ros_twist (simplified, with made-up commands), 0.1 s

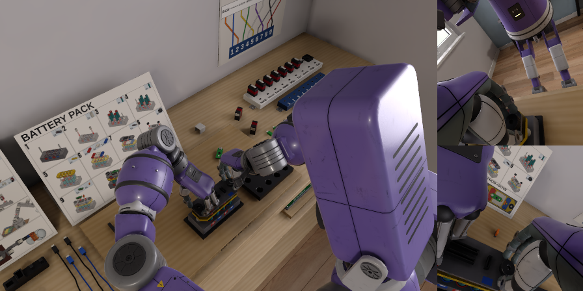R 479 -110 120, 0 0 -100, 99 -17 0, 28, tips 15 25 125, 24 68 126, 6 68 125, -10 40 65. L 481 15 120, 0 0 -100, 90 44 0, 27, tips 15 -26 125, 24 -68 126, 6 -67 125, -10 -41 61. Base. Camera 108 333 889, 47 -49 -73, -70 -71 3

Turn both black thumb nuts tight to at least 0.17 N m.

right_twist: {linear: {x: -0.004, y: 0.000, z: -0.005}, angular: {x: 0.00, y: 0.00, z: 1.58}}
right_gripper: {position: 0.028}
right_thumb: {thumb_x: 0.000, thumb_y: 0.000, thumb_z: 0.000}
right_index: {index_x: 0.000, index_y: 0.000, index_z: 0.000}
right_middle: {middle_x: 0.000, middle_y: 0.000, middle_z: 0.000}
right_ring: {ring_x: 0.000, ring_y: -0.002, ring_z: 0.011}
left_twist: {linear: {x: -0.004, y: 0.001, z: 0.000}, angular: {x: 0.02, y: 0.00, z: 1.65}}
left_gripper: {position: 0.028}
left_thumb: {thumb_x: 0.000, thumb_y: 0.000, thumb_z: 0.000}
left_index: {index_x: 0.000, index_y: 0.000, index_z: 0.000}
left_middle: {middle_x: 0.000, middle_y: 0.000, middle_z: 0.000}
left_ring: {ring_x: 0.000, ring_y: 0.000, ring_z: 0.000}
cmd_vel: {linear: {x: 0.000, y: 0.000}, angular: {z: 0.00}}
